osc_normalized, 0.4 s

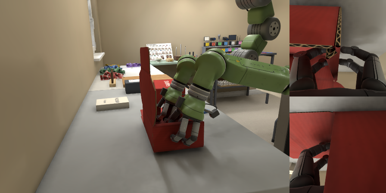R 517 -100 10, 46 2 -89, -1 100 1, 0, tips 19 -9 129, 18 6 129, -18 6 130, -18 -8 130. L 517 139 41, 42 1 -91, -1 100 0, 15, tips 18 13 125, 18 -18 128, -18 -17 128, -18 9 128. Base. Camera 666 675 346, -11 -96 -28, -99 12 -4

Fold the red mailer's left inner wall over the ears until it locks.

[0.000, 0.000, 0.000, 0.000, 0.000, 0.000, 0.99, 0.000, 0.000, 0.000, 0.000, 0.000, 0.000, 0.000, 0.000, 0.000, 0.000, 0.000, 0.000, 0.000, -0.005, -0.063, 0.000, 0.000, 0.000, 0.99, 0.000, 0.000, 0.000, 0.000, 0.000, 0.000, 0.000, 0.000, 0.000, 0.000, 0.000, 0.000, 0.000, 0.000, 0.000]
